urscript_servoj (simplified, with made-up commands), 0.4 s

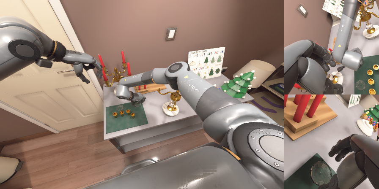R joints 79 25 -102 63 -111 86 -41, 567 -109 58, 1 -1 -100, 21 -98 1, 66, tips 17 6 124, 27 89 125, 6 89 125, -13 41 66. L joints 62 75 -39 125 98 -67 4, 509 102 410, 2 -1 -100, -48 88 -1, 39, tips 17 -19 124, 26 -75 125, 6 -75 125, -13 -40 67. Torso joints 720. Base. Head -16 50. Camera 124 -21 691, 62 -18 -77, -27 -96 0
right: servoj([1.3866, 0.4344, -1.7788, 1.0952, -1.9333, 1.5053, -0.7197])
right: rq_move(79)
right: set_thumb([0.017, 0.006, 0.124])
right: set_index([0.027, 0.089, 0.125])
right: set_middle([0.006, 0.089, 0.125])
right: set_ring([-0.013, 0.041, 0.066])
left: servoj([1.0788, 1.3037, -0.6726, 2.1856, 1.7159, -1.1749, 0.0679])
left: rq_move(150)
left: set_thumb([0.017, -0.019, 0.124])
left: set_index([0.026, -0.075, 0.125])
left: set_middle([0.006, -0.075, 0.125])
left: set_ring([-0.013, -0.040, 0.067])
set_torso([0.720])
set_base([0.000, 0.000, 0.0000])
set_head([-0.2764, 0.8733])

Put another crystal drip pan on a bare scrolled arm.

right: servoj([1.3265, 0.3577, -1.7890, 0.9547, -1.9537, 1.4563, -0.7497])
right: rq_move(80)
right: set_thumb([0.017, 0.005, 0.124])
right: set_index([0.027, 0.087, 0.125])
right: set_middle([0.006, 0.088, 0.124])
right: set_ring([-0.013, 0.040, 0.066])
left: set_ring([-0.013, -0.041, 0.067])
set_base([0.000, 0.000, -0.0002])
set_head([-0.2776, 0.8732])
